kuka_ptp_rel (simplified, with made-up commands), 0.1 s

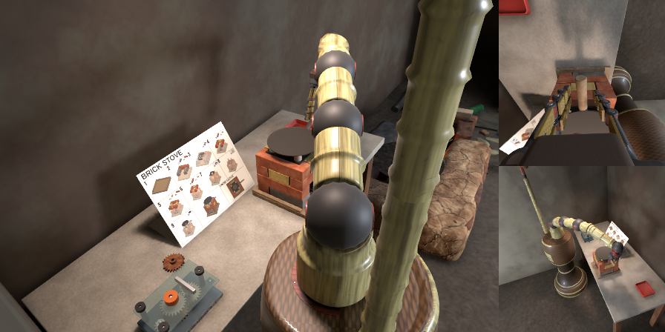R joints 88 70 0 34 10 94 28, 107 -768 258, 15 31 -94, -90 44 0, 48. Torso joints 254. Base. Camera 60 490 949, 21 -78 -59, -98 -20 -9

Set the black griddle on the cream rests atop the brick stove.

PTP_REL {A1 0.00, A2 0.05, A3 -0.02, A4 -0.07, A5 0.00, A6 0.04, A7 0.01}
GRIP(74.0)
